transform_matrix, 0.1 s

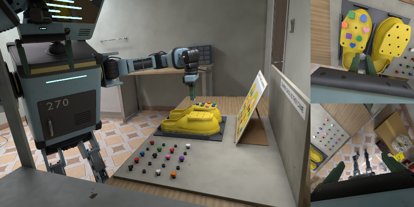R 418 -107 407, 0 0 -100, 0 -100 0, 110. L 397 534 161, 1 0 -100, 48 -88 1, 17. Base. Camera 1091 -239 440, -77 58 -28, 62 78 -10
right matrix: 1.000 0.000 0.003 0.418 0.000 -1.000 0.001 -0.107 0.003 -0.001 -1.000 0.407; gripper: 0.110
left matrix: 0.880 0.475 0.010 0.397 0.475 -0.880 0.000 0.534 0.009 0.005 -1.000 0.161; gripper: 0.017
base: 0.000 0.000 0.000

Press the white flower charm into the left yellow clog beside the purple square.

right matrix: 1.000 0.000 0.003 0.419 0.000 -1.000 0.000 -0.107 0.003 0.000 -1.000 0.408
left matrix: 0.879 0.476 0.010 0.382 0.476 -0.879 0.004 0.577 0.011 0.001 -1.000 0.160; gripper: 0.000
